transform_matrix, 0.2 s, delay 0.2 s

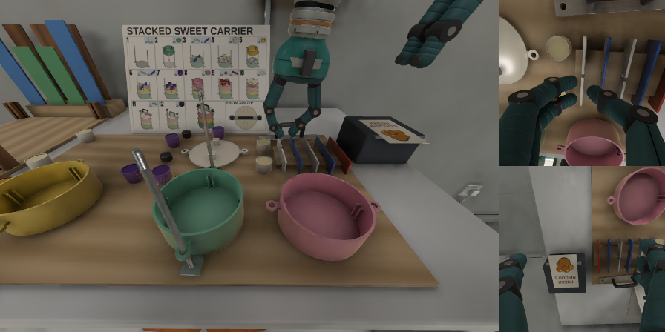R 404 -249 224, 0 0 -100, 0 100 0, 126, tips 0 -75 146, 12 74 147, -12 74 147. L 511 -75 88, 0 8 -100, 0 -100 -8, 10, tips 0 15 145, 12 -13 146, -12 -13 146. Base. Head 0 37. Camera 195 0 232, 80 0 -60, 0 -100 0
right matrix: -1.000 -0.001 0.003 0.404 -0.001 1.000 -0.001 -0.249 -0.003 -0.001 -1.000 0.224; gripper: 0.126; thumb: 0.000 -0.075 0.146; index: 0.012 0.074 0.147; middle: -0.012 0.074 0.147
left matrix: 1.000 -0.003 0.004 0.511 -0.003 -0.997 0.079 -0.075 0.003 -0.079 -0.997 0.088; gripper: 0.010; thumb: 0.000 0.015 0.145; index: 0.012 -0.013 0.146; middle: -0.012 -0.013 0.146
base: 0.000 0.000 0.000
head: -0.001 0.649

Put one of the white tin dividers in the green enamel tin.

left matrix: 1.000 -0.003 0.004 0.499 -0.004 -0.997 0.078 -0.074 0.004 -0.078 -0.997 0.062; gripper: 0.011; thumb: 0.000 0.016 0.145; index: 0.012 -0.014 0.147; middle: -0.012 -0.014 0.147
